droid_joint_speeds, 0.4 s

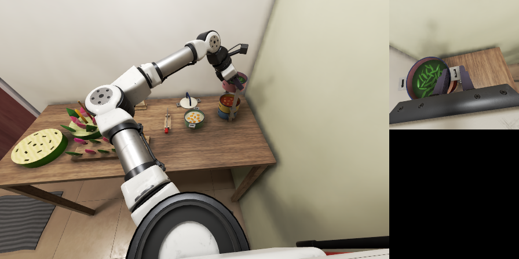R joints -36 98 80 92 59 64 35, 771 -244 996, 2 -66 -75, -100 -2 0, 26. Torso joints 561. Camera 247 -7 1348, 64 -5 -77, -9 -100 0

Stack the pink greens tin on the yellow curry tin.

[-0.03, -0.14, 0.14, 0.08, 0.12, -0.13, 0.04, 1.00, 0.000]
